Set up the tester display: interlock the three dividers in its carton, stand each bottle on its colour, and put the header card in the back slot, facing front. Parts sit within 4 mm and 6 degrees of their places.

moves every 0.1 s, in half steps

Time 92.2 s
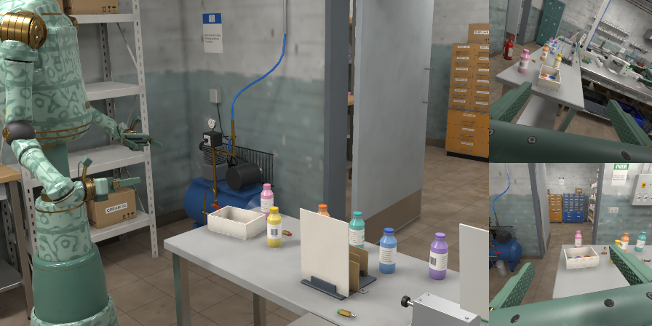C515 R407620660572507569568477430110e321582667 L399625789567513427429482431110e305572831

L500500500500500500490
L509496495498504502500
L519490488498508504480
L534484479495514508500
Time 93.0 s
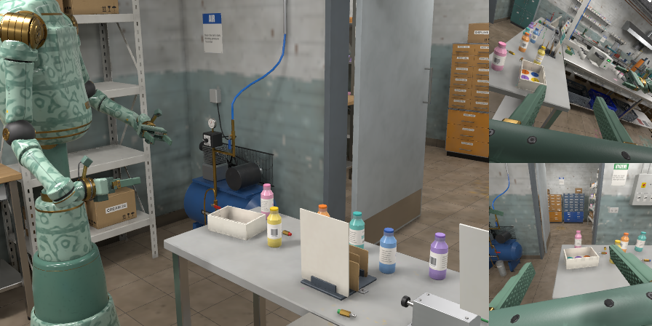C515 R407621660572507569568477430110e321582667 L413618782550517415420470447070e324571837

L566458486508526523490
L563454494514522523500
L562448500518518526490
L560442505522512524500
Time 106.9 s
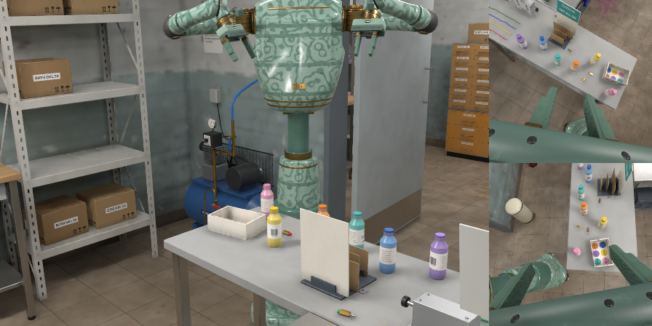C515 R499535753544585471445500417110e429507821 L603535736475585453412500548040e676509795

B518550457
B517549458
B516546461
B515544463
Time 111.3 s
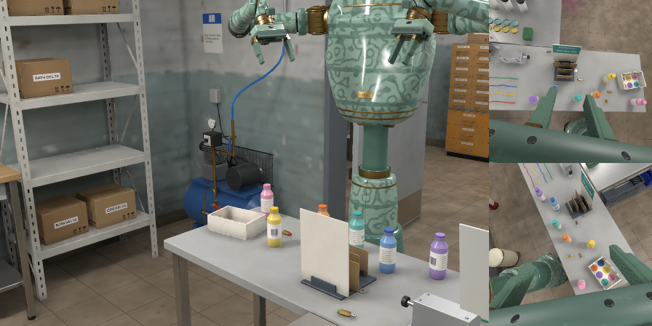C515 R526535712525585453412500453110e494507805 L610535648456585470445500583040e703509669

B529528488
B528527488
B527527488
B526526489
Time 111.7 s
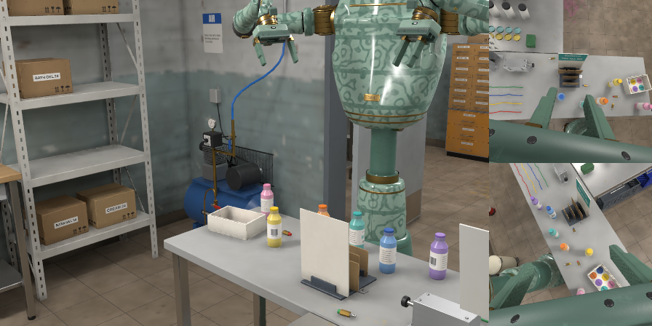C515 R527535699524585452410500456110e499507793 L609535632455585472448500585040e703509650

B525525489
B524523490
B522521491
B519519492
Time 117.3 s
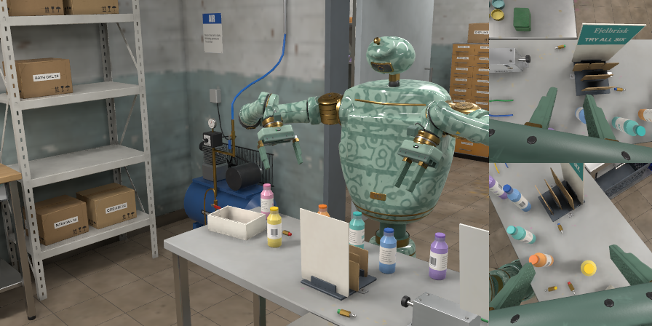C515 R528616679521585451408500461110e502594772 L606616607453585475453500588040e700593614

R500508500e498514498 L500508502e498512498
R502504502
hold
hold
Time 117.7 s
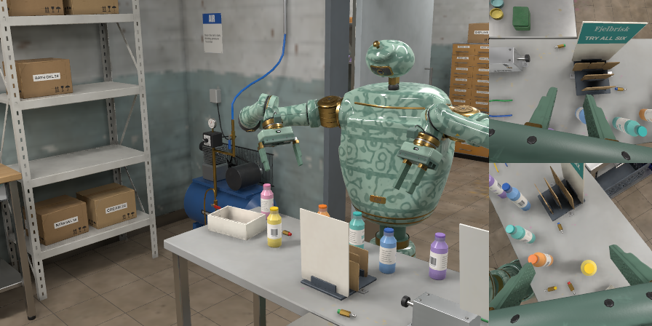C515 R528617679521585451408500461110e502596772 L606617607453585475453500588040e699594614

hold
R503486488500500500492
R509472473500500500477
R515470449500498500500
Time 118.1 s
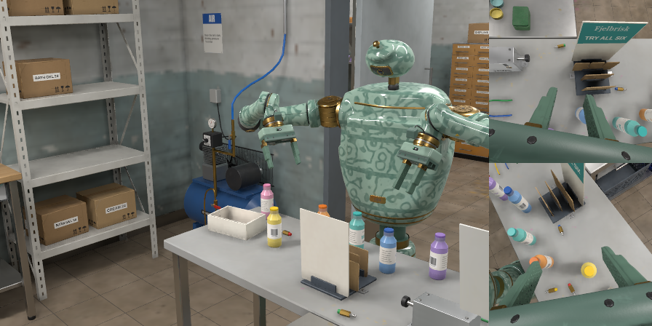C515 R529615677521585451408500461089e501595768 L605617607453585475453500588040e699594614

R521474426498494500482
R526480410498492500500
R529484402496492500481
R530484396496490500500
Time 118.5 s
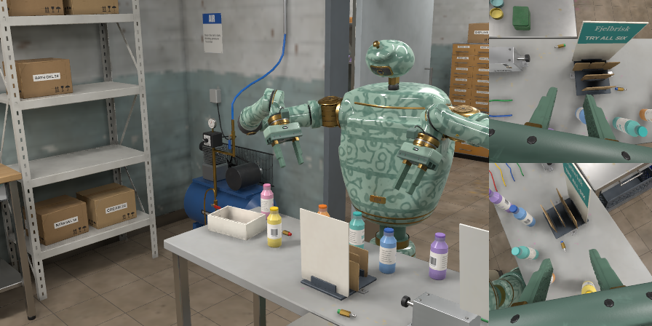C515 R534610658524584451410500456050e502594747 L605617607453585475453500588040e699594614

R530486396496490500482
R532488394494488497500
R532494396494488497494
R529514402494488497500
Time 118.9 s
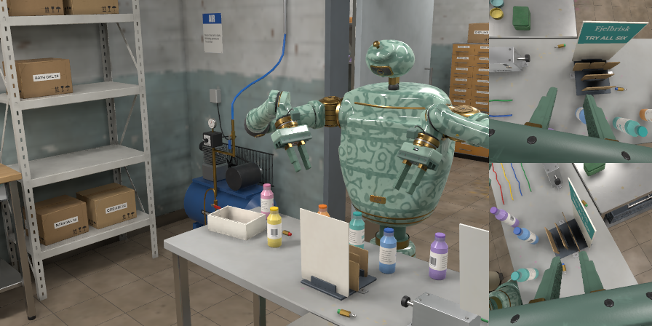C515 R540607638529583452414501449026e509591726 L606617607453585475453500588040e699594614

R526540414494488499500
R517572443494488499500
R511596469494488497500
R505606490496490498500
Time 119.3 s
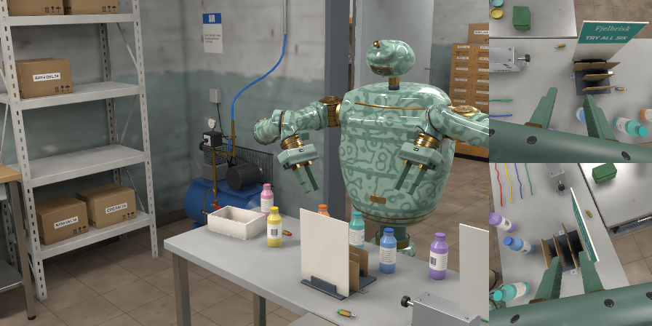C515 R545621621535581453420500440026e516598716 L606618607453585475453500588040e699594614

R502606500496490498500
R502606502496490498500
R502604502496490498500
R502588502496492498500
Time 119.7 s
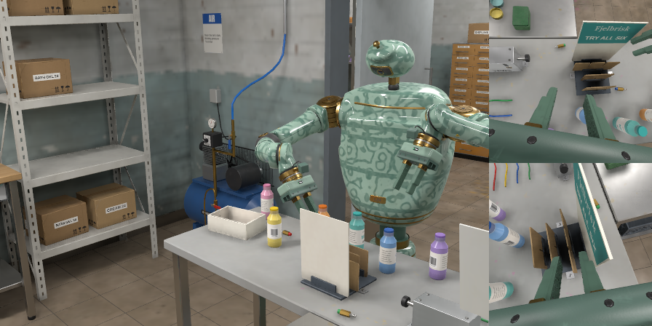C515 R545645621540579454425500434026e518610718 L606618607453585475453500588040e699594614

R502570502
R502550502500498500500e514532501
R502534502500498500500e512522499
R500518502
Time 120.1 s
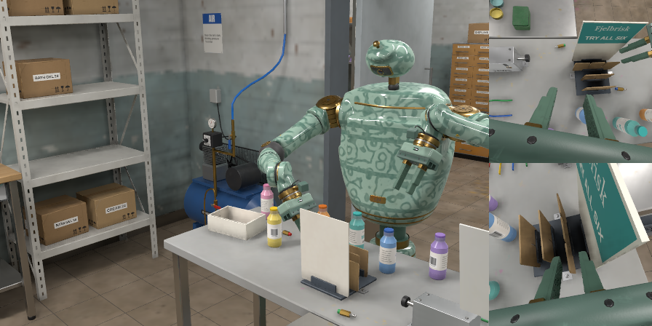C515 R546657621542579455427500432026e521617718 L606617607453585475453500588040e699594614

hold
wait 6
R502498500
hold
hold
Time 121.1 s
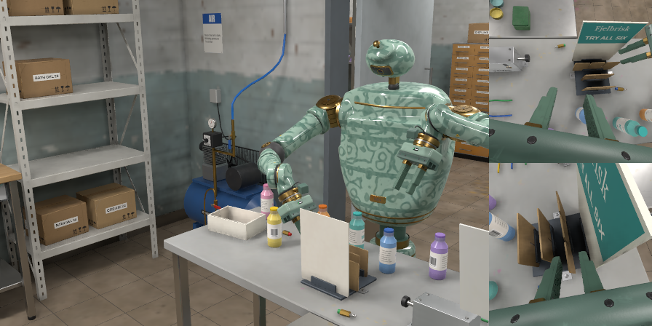C515 R546658621542579455427500432026e521618718 L606618607453585475453500588040e699594614

hold
R504510504
R507524509
R507538507
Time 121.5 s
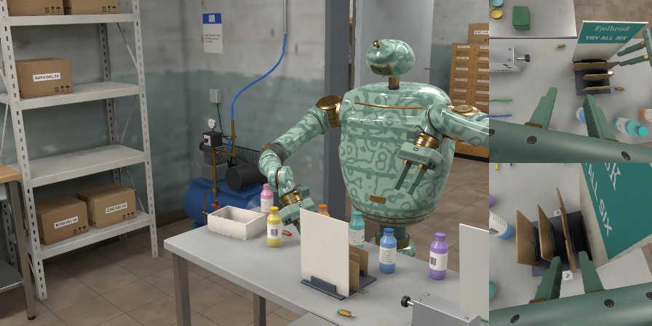C515 R547661622542579455427500432026e521619719 L606618607453585475453500588040e699594614

R508542501500502500500
R508536497
R506526499
R502512500
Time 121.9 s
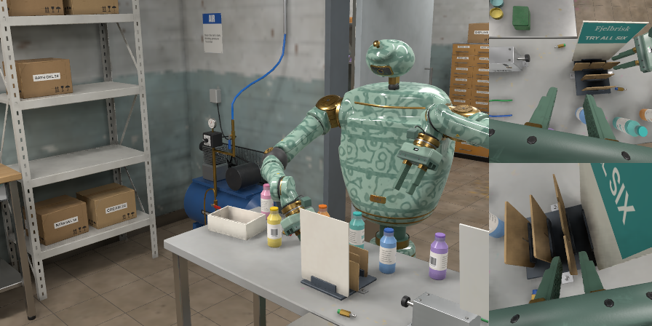C515 R548668622542579454426500433026e523623719 L606618607453585475453500588040e699594614

hold
hold
R502498500500500500492
R502500500
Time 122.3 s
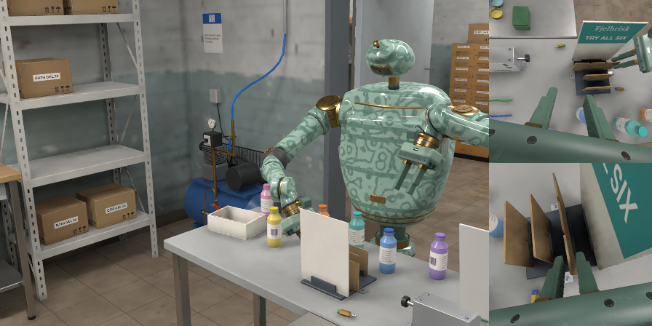C515 R548668621542579454426500433018e523623719 L606618607453585475453500588040e699594614

R500500500
hold
hold
R500498502500500500482
R500500502
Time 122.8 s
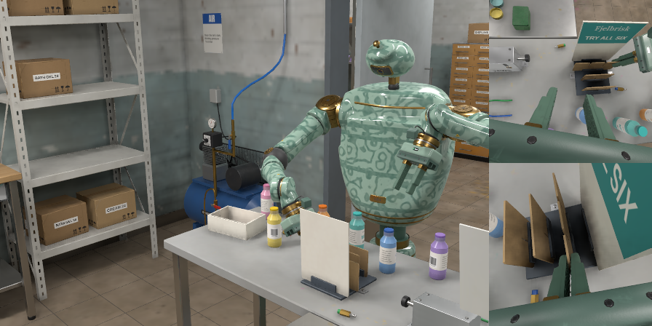C515 R548669622542579454426500433002e523623719 L606618607453585475453500588040e699594614

hold
R502500500
hold
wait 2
R500480500
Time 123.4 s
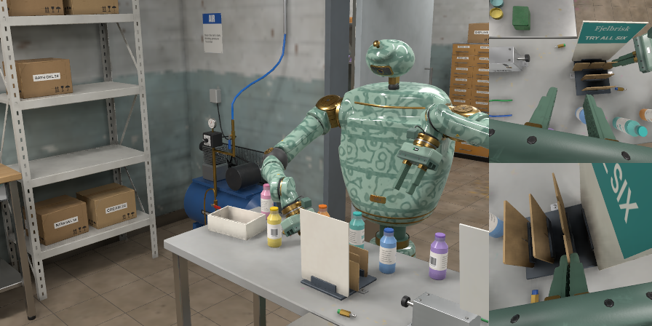C515 R548668622542579454426500433002e523623719 L606618607453585475453500588040e699594614

R500458502
R498434504
R493422509500498500500
R479414528
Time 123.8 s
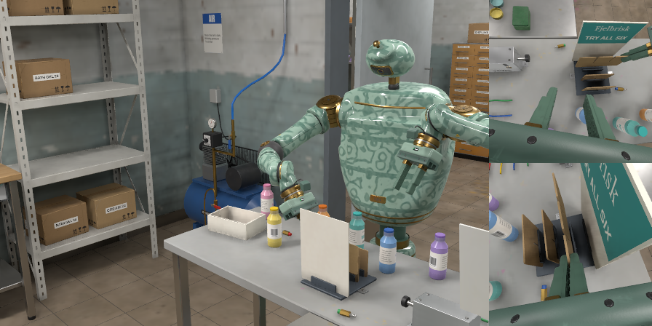C515 R547654623542579455426500432002e520617720 L606618607453585475453500588040e699594614

R465416549500496498500
R452430568
R442446581500496500500
R438460587500494500500
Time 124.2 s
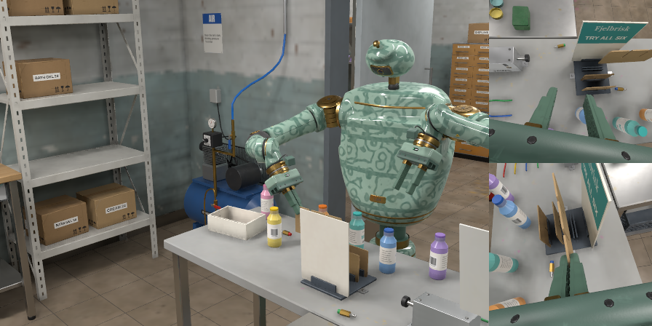C515 R536640638542579455428499431002e510610732 L606618607453585475453500588040e699594614

R438468589e469488579
R436476591502496498500
R433482592502494498500
R433484594500494500500
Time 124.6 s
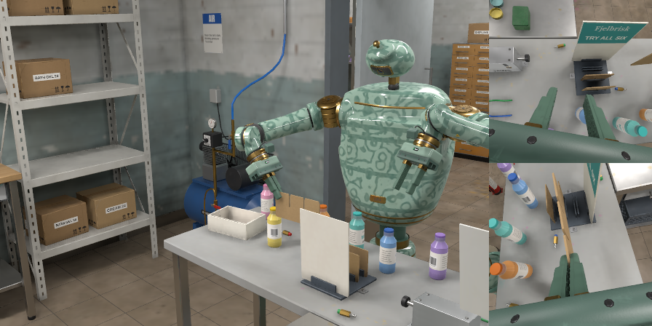C515 R522635658544579457430500428002e504607750 L606618607453585475453500588040e699594614

R433484594500494500500
R433484594500494500500
R436484591500494500500
R433484592
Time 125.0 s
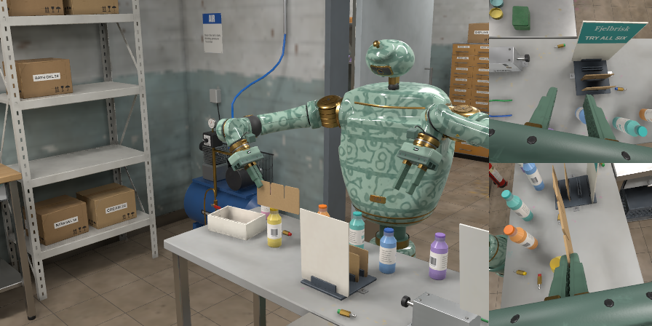C515 R508631678546579458433499426002e502602767 L606618607453585475453500588040e699594614

R433484592502496498500
R433484594502494498500
R433484592500494500500
R431486592500494500500
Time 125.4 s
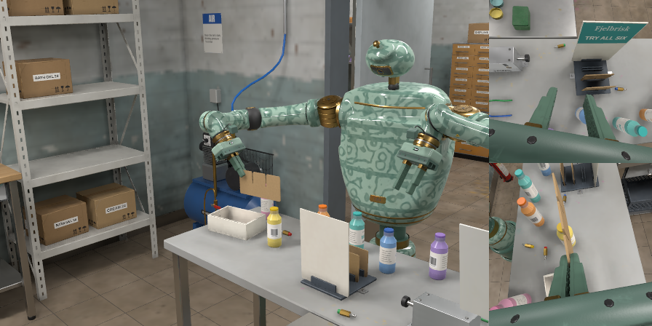C515 R495628696547578460435500424002e504596780 L606618607453585475453500588040e699594614

R433494594
R433510592500496500500
R436526589500496502500
R445552577502496502500
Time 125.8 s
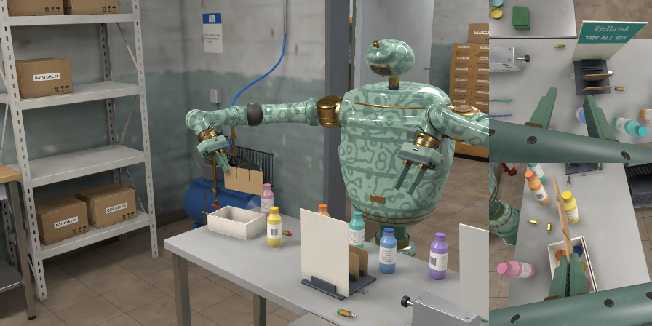C515 R479631717548578461438500421002e505593787 L606618607453585475453500588040e699594614

R454572566502496500500
R470584545500496500500
R484584527
R493566511
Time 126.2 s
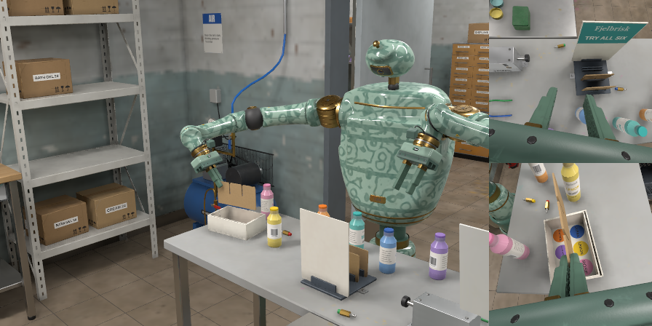C515 R474649726550578463440500420002e506597787 L605618607453585475453500588040e699594614

R498542504
R500522502
hold
hold
hold
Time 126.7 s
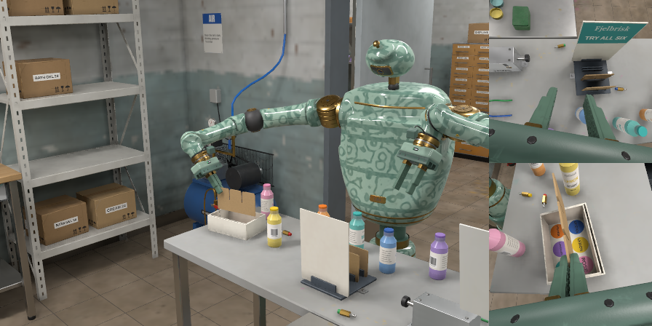C515 R473653726549579463440500420002e506599786 L606618607453585475453500588040e699594614

R503502506
R503506510
R503510512502500502500
R503512510
